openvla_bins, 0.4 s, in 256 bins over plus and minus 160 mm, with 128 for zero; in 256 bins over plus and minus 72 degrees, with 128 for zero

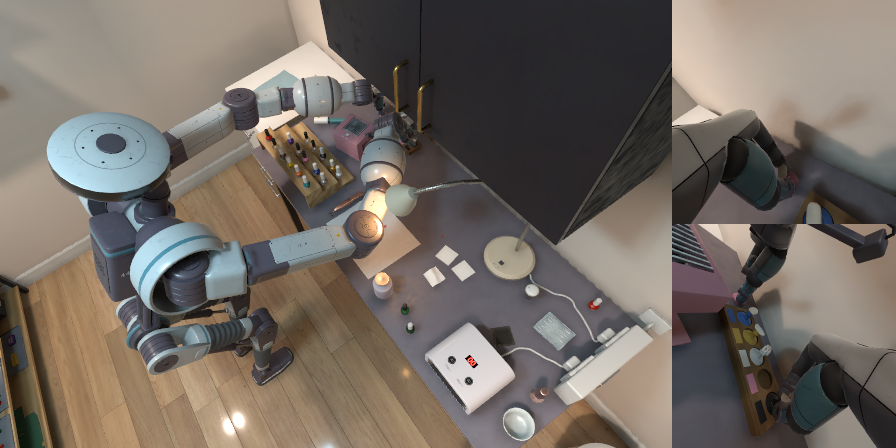R 305 -332 1664, 48 48 73, 31 -88 37, 0, tips 23 44 153, 25 70 154, 9 56 79. L 197 -484 1795, 36 48 80, -3 86 -51, 0, tips 21 -45 153, 25 -72 154, 9 -56 79. Base. Camera 1339, -16 -50 -85

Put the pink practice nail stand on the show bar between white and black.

128 129 129 128 128 128 0 128 128 128 128 128 128 128 128 128 128 128 128 128 128 128 1 128 128 128 128 128 128 128 128 128 128 128 128
